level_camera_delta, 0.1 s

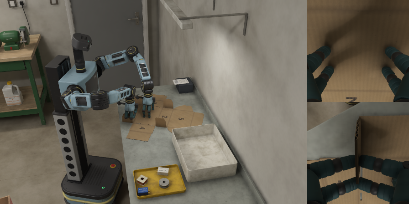R -175 1182 1671, 0 100 0, 25 0 97, 0, tips 19 -6 108, 19 7 108, -19 5 107, -19 -5 107. L -62 1205 1779, -1 100 0, 25 0 97, 82, tips 19 49 131, 19 -49 131, -19 -49 131, -19 49 131. Base. Camera 1222, -1 53 85, 100 2 0

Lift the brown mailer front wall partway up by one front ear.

R501499500t500512489i500481481m500483483r500518482 L500510501500500500499t500500500i500500500m500500500r500500500 B500500500
